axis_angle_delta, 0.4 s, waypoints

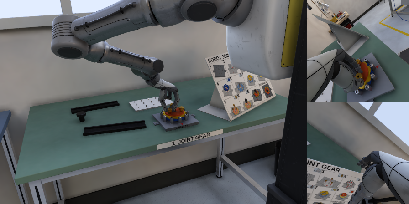R 559 -358 354, 0 0 -100, 100 0 0, 104, tips 9 -10 133, 25 112 135, 7 113 135, -11 113 131. L 486 152 70, 1 0 -100, -10 100 0, 14, tips 16 -36 133, 25 -65 135, 6 -67 134, -11 -44 63. Base. Camera -458 552 514, 88 -30 -37, -35 -94 -5

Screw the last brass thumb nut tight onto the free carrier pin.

right position: 0.0 -0.1 0.0; rotation: 0.51 0.86 -0.04 0.1; thumb: 0.0 0.0 0.0; index: 0.0 0.0 0.0; ring: 0.0 0.0 0.0
left position: 0.4 0.0 0.1; rotation: 0.01 0.01 -1.00 44.9; gripper: 0.0; thumb: 0.2 -3.1 -1.4; index: -0.3 1.7 -0.7; middle: 0.0 1.6 -0.7; ring: 0.0 -0.2 -0.2
base: 0.0 0.0 0.0
